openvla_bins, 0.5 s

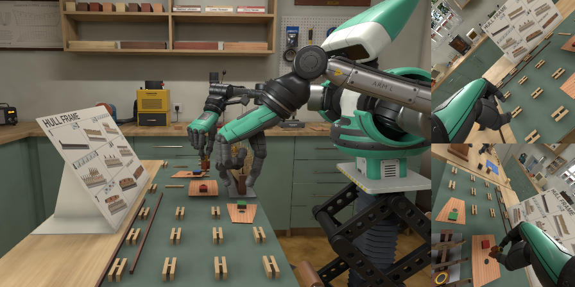R -33 36 912, -2 98 20, -57 15 -81, 3, tips 15 34 124, 16 58 125, 6 44 64, -9 41 57, -21 41 52. L 40 63 521, -1 98 20, 99 3 -13, 13, tips 15 -27 124, 15 -67 126, 7 -43 74, -10 -40 66, -22 -40 59. Base. Camera 335, 1 -98 -19

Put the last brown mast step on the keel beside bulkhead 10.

157 85 201 128 195 142 0 128 128 128 128 128 128 128 129 127 128 130 128 128 129 127 128 128 128 128 128 128 33 128 128 128 128 128 128 128 128 128 128 128 128 128 128 128 128 128 128
